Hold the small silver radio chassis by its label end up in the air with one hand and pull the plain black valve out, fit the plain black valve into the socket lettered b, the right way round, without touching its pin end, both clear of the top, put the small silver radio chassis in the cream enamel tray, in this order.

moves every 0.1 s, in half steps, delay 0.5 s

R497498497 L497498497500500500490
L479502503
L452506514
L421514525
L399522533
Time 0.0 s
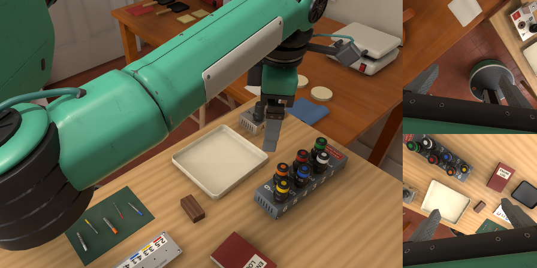C543 R526597360500600500486500401110e457554298 L517591486501600499485500401110e441517538

L391530536
L391536536
L400540531
R498500499 L413542529
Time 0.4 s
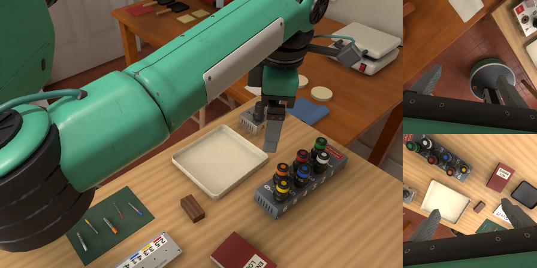C543 R526597360499600500486500401110e457554298 L511592488501600500485500401100e438518542

L424542525e452620551
L442542516e468618538
L460540510e479574519
L465536507e474508506
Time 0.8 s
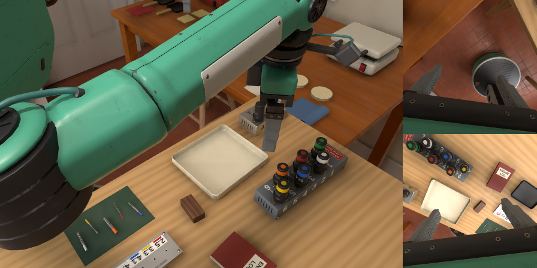C543 R526597360499600500486500401110e457554298 L488600496502600499485499401100e421530557

L465534507e469466500
L473536504502504501500e484482500
L500544487499510502500e527568505
L522550474496516505500e556660505
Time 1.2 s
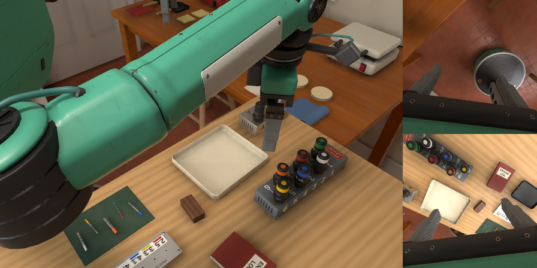C543 R526597360499600500486500401110e457554298 L474610501501600499485499401100e410556569

L534550469496522505500e569694490
L545534462493536505500e581682463
L557514448489554507500e595658444
L565506442487564510500e603604437
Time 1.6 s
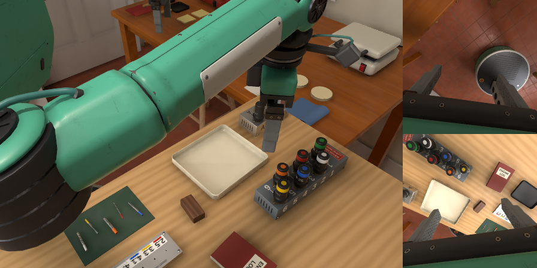C543 R526597360500600500486500401110e457554297 L469618502501600500483500401100e404553569

R498498496 L576502438482572509500e607544438
L583498436479576506500e602508445
R497498500 L583496436475576505500e598484446
L581494435473576504500e591472448
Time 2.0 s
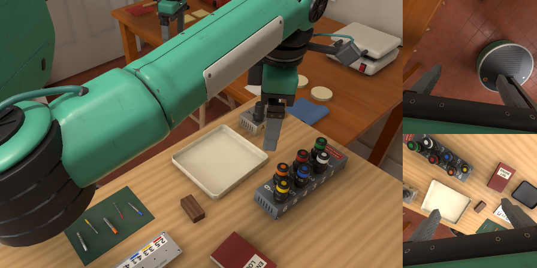C543 R526597361499600500486500401110e458554298 L478628494496600495461493408100e418589567

L583492436470574501500e586468444
L583492436467572499500e582482433
L583494436466572497500e578488427
L581496435463570495500e573494420
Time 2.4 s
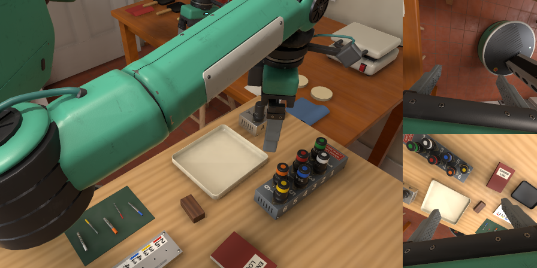C543 R526597360499600500486500401110e457554298 L495628480483598486420478445100e440602554

L584496435461568493500e574484413
L583502436460568492500e569484406
L583506436455566491500
L579522438461554491500
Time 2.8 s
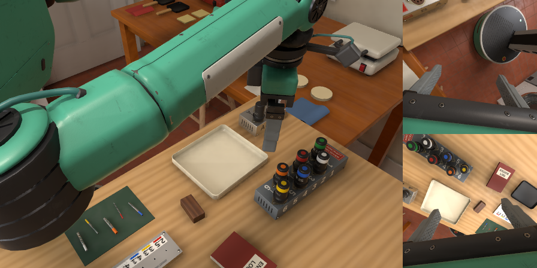C543 R526597360500600500486500401110e457554298 L514627466471593478404471503100e459597541

L572540443472536492500
L556550456484520494500
L532556475
L512544492
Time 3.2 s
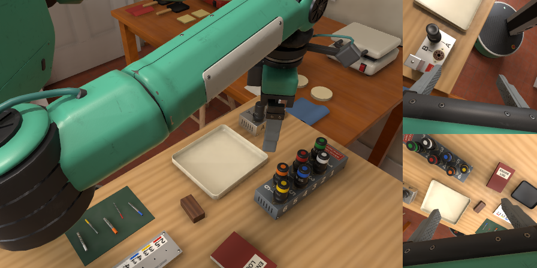C543 R526597360500600500486500401110e457554298 L533627452460586469421484559100e475594522

L500522500
hold
hold
hold
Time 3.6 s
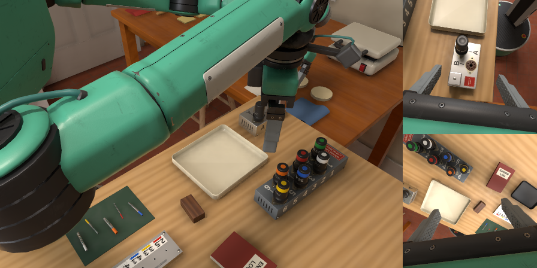C543 R526597360499600500486500401110e457554297 L547636440454581465439500579100e485595498

hold
hold
L496496502
hold
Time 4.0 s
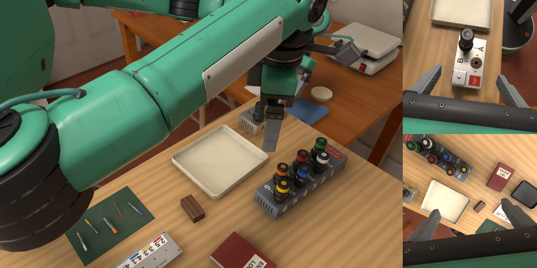C543 R526597360500600500486500401110e457554297 L548641440455582464438500578100e486596495

hold
hold
L489520491499500502500
L482542485496500505484
L480554486496500505500
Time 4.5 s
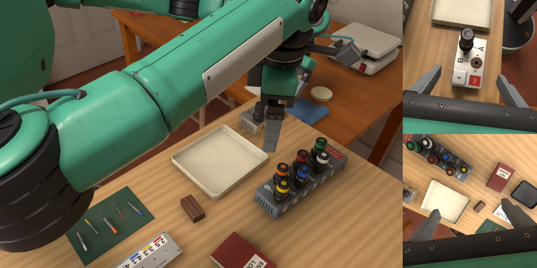C543 R526597360499600500486500401110e457554297 L548641440455582464438500578100e485597495

L483556489496500505500
L488550492e500516479
L494538498
L497524500
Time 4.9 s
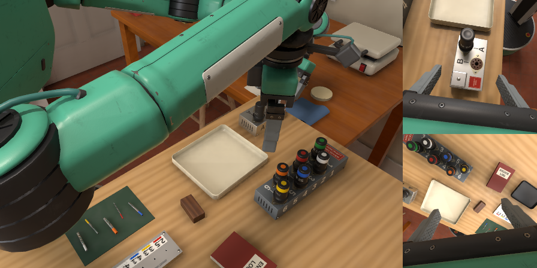C543 R526597360500600500486500401110e457554297 L547644439454581464438500578098e485598495

L496516499
L496506499
L497500500
L497500500500500500460
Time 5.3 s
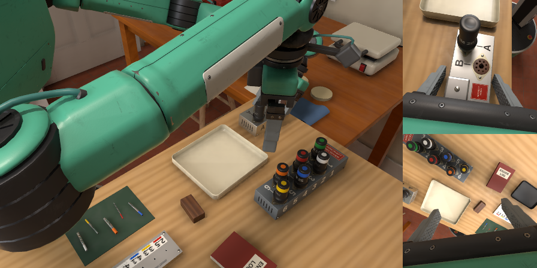C543 R526597360499600500486500401110e457554297 L544656437452579462438500578084e484604493

L496498499500500500460
L496498499500500500460
L497498500500500500490
L497498500500500500490
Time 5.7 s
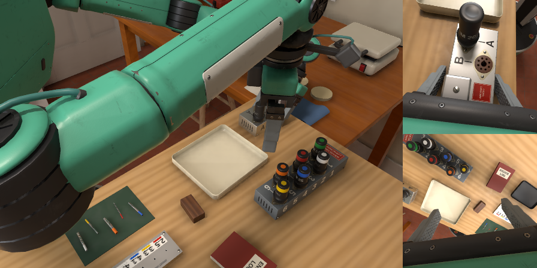C543 R526597360500600500486500401110e457554297 L544659437452579462438500578084e484605492

L497498500500500500490
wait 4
R494500508503512500460 L497480500
R489504517504526501460 L496458499
R485506524504536501460 L491436495
R481506529504544501468 L485426490500498500500
R481508529506548502500 L474438475507484498500
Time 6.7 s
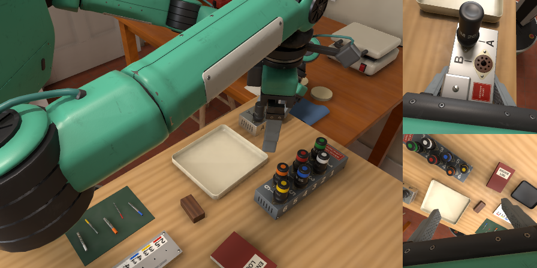C543 R526597360499600500486500401110e457554297 L544659437452579462438500578070e484605492

R484508528507548504500 L463456461514468496500e485500545
R483510530506546505500 L452474452514460496500e483504548
R483510530506546505500 L448482450512458495500
R482512527506548505500 L446484449511456496500
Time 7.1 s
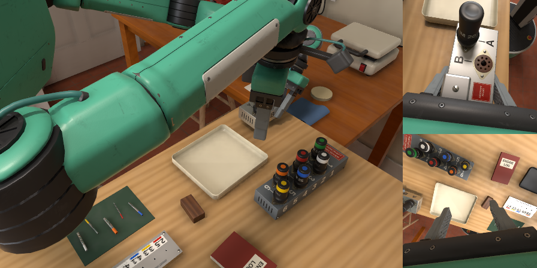C543 R524598364499600503465503406070e457555298 L543650436453579462437500578070e484603495

R484514526506548505500 L447484448508456496500
R485518524506546505500 L447484448508458496500
R486520522505546507500e505504507 L449484449508458496500
R489522522506548508500 L447484448505456497500
